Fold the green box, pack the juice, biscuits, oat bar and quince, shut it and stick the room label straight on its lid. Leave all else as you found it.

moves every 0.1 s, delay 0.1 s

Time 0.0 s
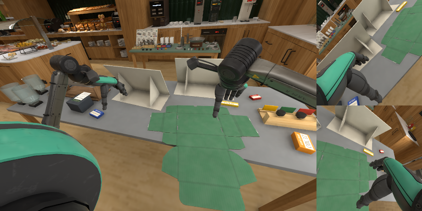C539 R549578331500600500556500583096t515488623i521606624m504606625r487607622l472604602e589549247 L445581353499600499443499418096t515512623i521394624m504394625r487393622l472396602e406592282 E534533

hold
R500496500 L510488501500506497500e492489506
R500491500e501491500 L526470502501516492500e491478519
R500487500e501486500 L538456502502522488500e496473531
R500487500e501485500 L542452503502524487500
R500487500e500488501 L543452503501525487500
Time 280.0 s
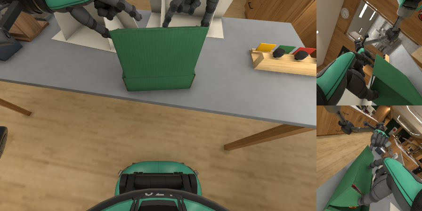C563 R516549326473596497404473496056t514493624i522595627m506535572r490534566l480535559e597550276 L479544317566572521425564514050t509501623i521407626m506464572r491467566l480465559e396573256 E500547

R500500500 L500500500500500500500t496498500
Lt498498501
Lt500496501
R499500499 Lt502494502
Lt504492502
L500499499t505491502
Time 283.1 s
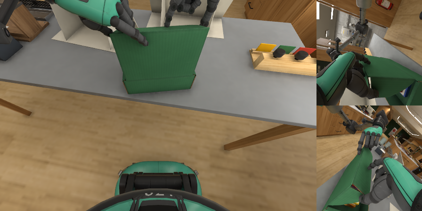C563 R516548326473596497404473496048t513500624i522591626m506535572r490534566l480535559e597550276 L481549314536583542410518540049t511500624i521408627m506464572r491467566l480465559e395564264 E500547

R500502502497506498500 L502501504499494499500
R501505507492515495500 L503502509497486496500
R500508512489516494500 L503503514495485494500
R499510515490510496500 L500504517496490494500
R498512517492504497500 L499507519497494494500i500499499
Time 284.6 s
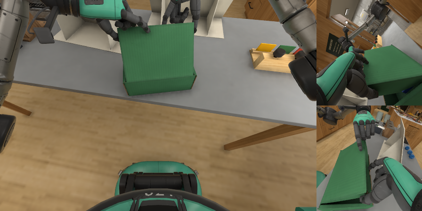C563 R515564343486593467403493523048t511501624i522592626m506535572r490534566l480535559e581546285 L480559332541586532409541506049t509500624i515405625m508467572r491467566l480465559e399570263 E500547

R500499499500500500500 L500501500i508508501m496493502
Li506508501m497495502
Li503505501m500499501
Li498502501m502504499
R499503500500499499500 L500505500498499500500
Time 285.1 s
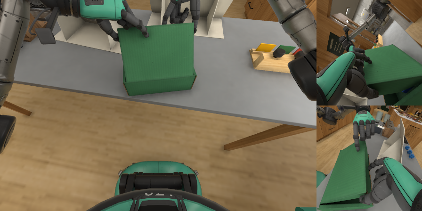C563 R515564343486593467403493523048t512501624i522592626m506535572r490534566l480535559e581546285 L480559333541585532409541505049t510500624i526410626m504461573r491467566l480465559e399570262 E500547

R497509501499497497500 L499509501496496499500
R497514502499497495500 L499514504494494498500
R497516504499498495500 L499515507493495498500
R498516504499499496500 L499515508493496498500i496497499
R498515504499499496500t506503500 L499514508493496499500i493495498
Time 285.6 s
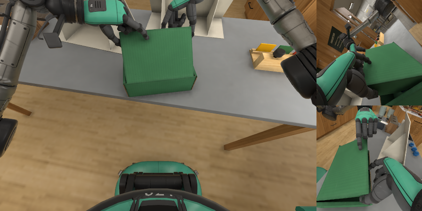C563 R514570345492593465402500521048t512501624i522592626m506535572r490534566l480535559e577546287 L480565334541587527410544495048t509500624i524409626m505464572r491467566l480465559e399572261 E500547

R498514503500500496500t507503500 L499513507494496499500i492493497
R498512502500501497500t507503501 L500511506495497499500i492496497
R498511502499502498500t505504501 L500512504495497499500i496500499
R499511502499503498500t502505501 L500511504495497499500i501505502
R499508502499502498500t500507501 L500509503496498500500i507509504
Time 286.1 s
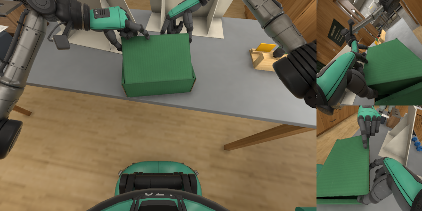C563 R514577347495593464403504523049t517499624i522592626m506535572r490534566l480535559e575547287 L479570337542588521412545487052t509500624i516402623m505464572r491467566l480465559e400574261 E500547

R499504501500501498500
R498500500 Li504504501
Li502506500
Li501505500
Li500507500
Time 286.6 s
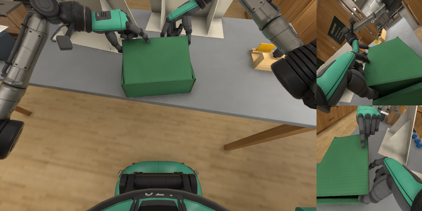C563 R514578347496593463403506524048t516501624i522592626m506535572r490534566l480535559e574547287 L479571337542589519412545485051t510501624i522405625m505464572r491467566l480465559e401574261 E500547

Rt500505500 Li499509500
R499498501 Li498510501
R500497504 Li498510501
R501497506t501504501
R502497505
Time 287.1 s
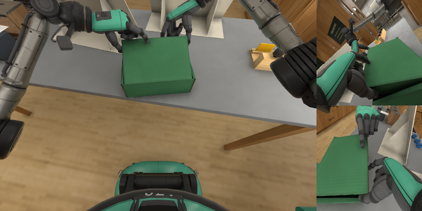C563 R514578348496593464403506524045t515502624i522590626m506535572r490534566l480535559e574547288 L480571337542589519412545485050t510501624i521408625m505464572r491467566l480465559e401574261 E500547

R501498503
hold
R500499501t501503500
hold
Rt502503500
L500500500500500500500
R499500500
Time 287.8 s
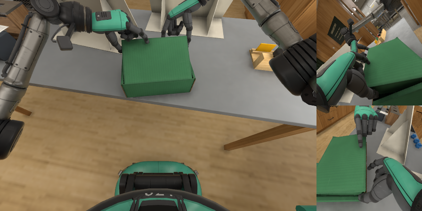C563 R515577349496593464403506524045t516503625i523590626m506535572r490534566l480535559e572546288 L479571337542589519412545486050t510501624i520408625m505464572r491467566l480465559e401574261 E500547

R498501500
R498501500500501501500
hold
hold
R501498501 L499500497500501502500
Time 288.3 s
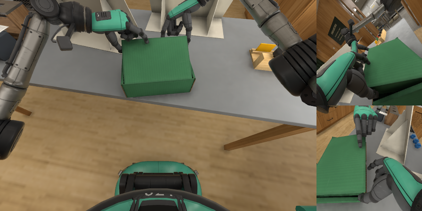C563 R515578350495593464403505525045t517502625i523590626m506535572r490534566l480535559e572546288 L480571337543588519412546486049t510501624i520409625m505464572r491467566l480465559e401574261 E500547

R503494503 L498501494499501504500
R505485505 L499502495499500506500
R508475507t500503500 L500503498498499507500
R510469507 L502503500498499508500
R512467506t499501500 L503504501498498510500
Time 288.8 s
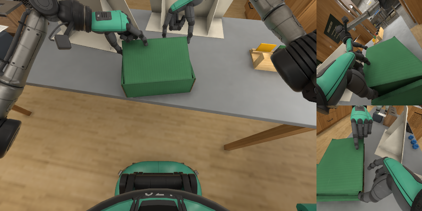C563 R517570352495593464403505525042t517505625i523590626m506535572r490534566l480535559e570540290 L479572336536592518409538485048t509500624i520411625m505464572r491467566l480465559e400572263 E500547

R519467500501498503500 L504503502498498512500
R528469492503496506500 L504504502497498514500
R536474483505494509500 L503504502497498515500
R540479477506493511500 L503505502498498515500
R542481475507493512500e544511481 L503505502498498515500
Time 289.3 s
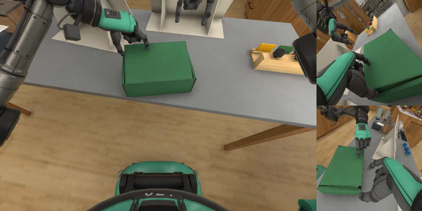C563 R530555349489594468402494519042t517506625i523590626m506535572r490534566l480535559e582540286 L479574337514598515403517481047t510501624i520412625m505464572r491467566l480465559e403566269 E500547

R542481475506493512500 L502506501498499514500
R541480475506492512500 L501505501498499513500i502491500
R538482476505492511500 L501505501499500511500t500497500i503487499
R524488485503495507500 L501503500500500507500i504484498
R510495494501498503500 L500501500500500503500i504487497
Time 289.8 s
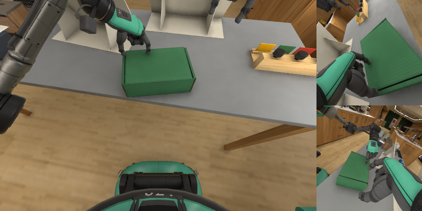C563 R549546337473594477404474505042t517506625i523590626m506535572r490534566l480535559e598543276 L479577338492599512402495479047t510496625i522404625m505464572r491467566l480465559e406562275 E500547

Li502495498
R499500500 L500500500i498505500
Li497510502
Li496515502
Li496514502
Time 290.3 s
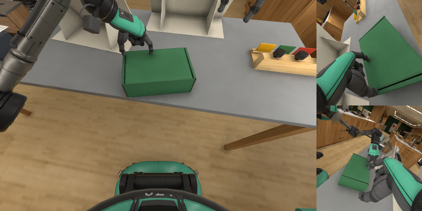C563 R550545336472593477404472504041t517506625i523590626m506535572r490534566l480535559e598544276 L479577337491599512402494479047t510495625i522401624m505464572r491467566l480465559e407562275 E500547

R500500499 L499502500500499501500i497514501
Li499510502
Li501504502
R500499500 L500501500i504496501
Li507487499
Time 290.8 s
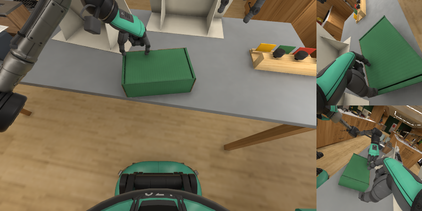C563 R550545336472593477404472504041t517506625i523590627m506535572r490534566l480535559e598544276 L479577337490599513403493478040t510495625i519415627m505464572r491467566l480465559e406562275 E500547

L500501500i508488498
Li506491497
Li501493497
L500502500i495495497
L500504500i492502499
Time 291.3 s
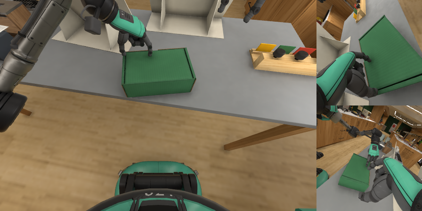C563 R550545336472593477404472504041t517506625i523590627m506535572r490534566l480535559e598544276 L479578338490599512403493478048t510495625i526401624m505464572r491467566l480465559e407562275 E500547

L500505500i495507501
L500506500i497509503
L499505500
L499507500
hold
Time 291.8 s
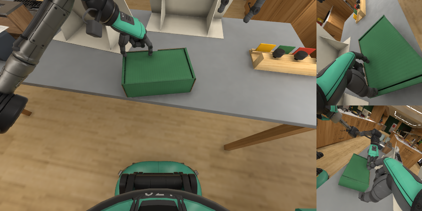C563 R550545336472593477404472504041t517506625i523590627m506535572r490534566l480535559e598544276 L479579338492599513403495478046t510495625i519403625m505464572r491467566l480465559e406563274 E500547

L498507501499500502500
L498507501t501499500
hold
Rt498499500i497501500m500504501r500504500l499503501 L498506501t505502500i497505501m501496501r500495500l499497501
R502490500500501500500t498505500i492496499m500508502r500506500l499504501 L498487501t505496500i496511501m501493502r499493500l499496501
R505477498500503501500t499510500i493491499 L498458501t504490500i496516501
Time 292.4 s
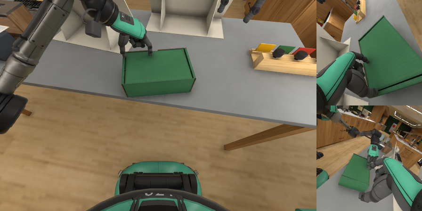C563 R550544336472593477404472505043t515506625i519590626m506539573r491538566l479538559e598543276 L479578337491599512402494479047t514496625i516407625m506460573r490462565l479463559e406562275 E500547

R508468496501504502500i496491499 L497433500500499500500t502489500
R509466493502505502500t500509500i499490500 L494426497500499498500t500499500i500501500
R510467493502506502500t500509500i500488500 L488428495499498496500t501482498i502517498m500499498r500500499l500499498
R512469493501507502500t500509500i500488500 L482429495498498495500t500499500i501503500m500499500r500500501l501500500
R515472491501508503500t500509500i500488500 L474433494498497492500t500497500i500504500r500500501l501500500
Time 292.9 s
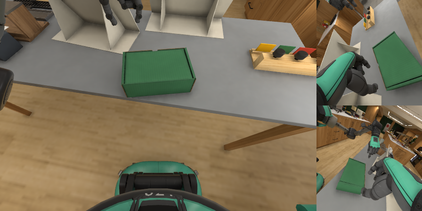C563 R555528333467593482406469513021t515522625i515572626m506543574r491540566l479539560e601538275 L474543336495599511403498476022t515479624i516427625m506456573r490460565l479461559e409547282 E500547

R518474489502509504500t500504500i500494500 L466437492498496490500t499506500i499495500m500500501r500500501l500500501
R521476487503511504500t500505500i500495500 L454447488498495486500t500503500
R523479486503513505500t500504499i500495499e524499475 L444458485497494483500t500502500
R524483485503514505500t500501500i500498500 L435471483496493480500i500499500
R525484485503514505500t500501500 L430480482496492479500e463511466
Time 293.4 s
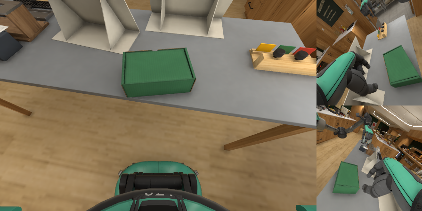C563 R566516327458590495413461530009t515529624i515564625m506543574r491540566l479539560e612537264 L451518330520598508408522467030t515484624i515422625m506456574r490460566l478461560e398542276 E500547

R526485485503515505500 L428485481496492478500
R526486485504515506500 L429486481496492478500
R518491488503510504500 L449490486497494484500
R508496494501504502500 L477496494
R502500500 L496500500
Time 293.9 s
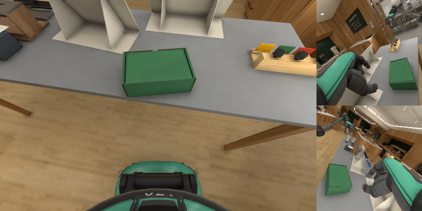C563 R575511322452587508424453544010t515529625i515565626m506543574r491540566l479539560e620538251 L425511323548587508423546456030t515485624i515422625m506456574r490460566l478461560e386547263 E500547

R501501502
hold
hold
hold
hold
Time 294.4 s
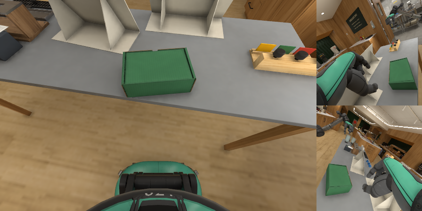C563 R575511322451587508424453544010t515529625i515565626m506543574r491540566l479539560e620538250 L425511323547588507422545456030t515485624i515422625m506456574r490460566l478461560e386547262 E500547

L500501500
hold
hold
L500499499
E511496
E537486
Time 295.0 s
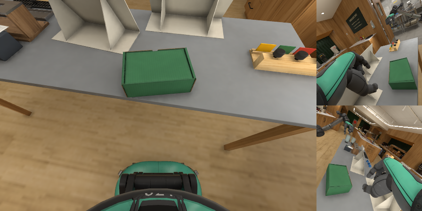C563 R576511322451587508424453545010t515529625i515565626m506543574r491540566l479539560e620538250 L425512323547588507422545456030t515485624i515422625m506456574r490460566l478461560e386547263 E500547

E572473
E605460
E626453
E629452
E613458
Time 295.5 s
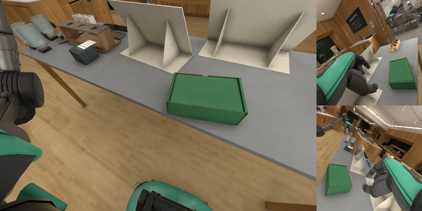C551 R608515281459587527448453572010t515529625i515565626m506543574r491540566l479539560e619542197 L470516343546588487411545491030t515485624i515422625m506456574r490460566l478461560e411551303 E525538

E581469
hold
hold
hold
hold
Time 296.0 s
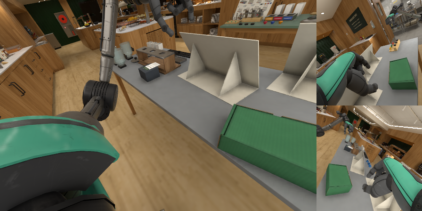C540 R620519240470587539475453585010t515529625i515565626m506543574r491540566l479539560e602546157 L511520345539588472414545522030t515485624i515422625m506456574r490460566l478461560e442555328 E545530

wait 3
E497492
E488470
E478444
E472429
E475436
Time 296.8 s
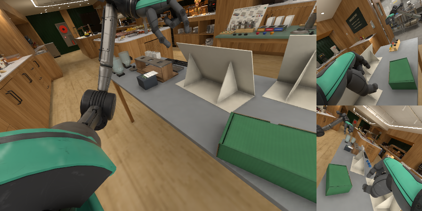C534 R618522245468587538471453584010t515529625i515565626m506543574r491540566l479539560e605549162 L505523345540588474413545518030t515485624i515422625m506456574r490460566l478461560e436558324 E542523

hold
hold
hold
hold
hold
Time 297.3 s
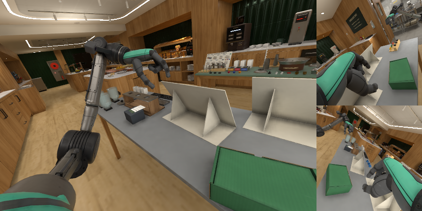C524 R616526254466587536466453581010t515529625i515565626m506543574r491540566l479539560e608553169 L495527345542588477411545512030t515485624i515422625m506456574r490460566l478461560e428563320 E538512

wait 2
E493507
E470528
E438558
E408586
E393600
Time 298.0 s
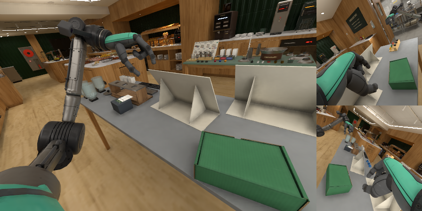C533 R611523269461587531455453576010t515529625i515565626m506543574r491540566l479539560e615550185 L480524343545588483411545499030t515485624i515422625m506456574r490460566l478461560e417559309 E530519

E401594
E429567
hold
hold
hold
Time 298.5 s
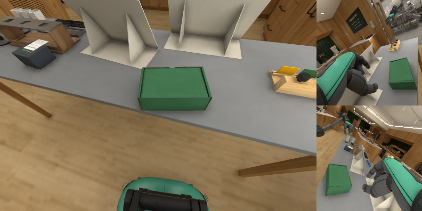C557 R585513312452587513429453552010t515529625i515565626m506543574r491540566l479539560e622540236 L435514329548588502418545465030t515485624i515422625m506456574r490460566l478461560e391549273 E506542

hold
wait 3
B501502500
B502508500
B504515500
B507522500
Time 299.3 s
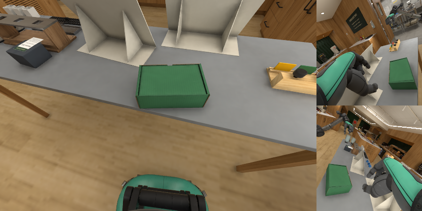C557 R585513313452587513429453552010t515529625i515565626m506543574r491540566l479539560e621540237 L435513328547588502418545464030t515485624i515422625m506456574r490460566l478461560e390549273 E506542

B509529500
B511536500
B513542500
B515548500
B517554500
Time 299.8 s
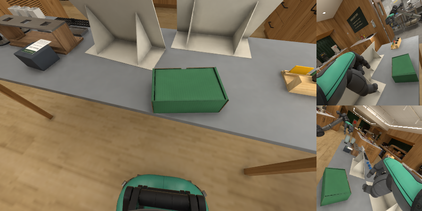C557 R585513313452587513429453552010t515529625i515565626m506543574r491540566l479539560e619540238 L435513328547588502418545464030t515485624i515422625m506456574r490460566l478461560e388549274 E506542

B518559500
B520563500
B520566500
B522569500
B522572500
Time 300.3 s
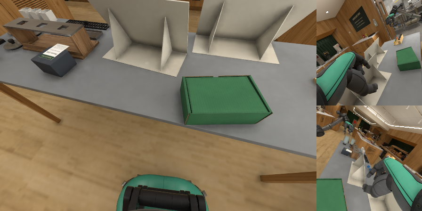C558 R585513313452587513428453552010t515529625i515565626m506543574r491540566l479539560e618540238 L435513328548588502418545464030t515485624i515422625m506456574r490460566l478461560e387549274 E506542

B523573500
B522573500
B523573501
B522573500
B522571500
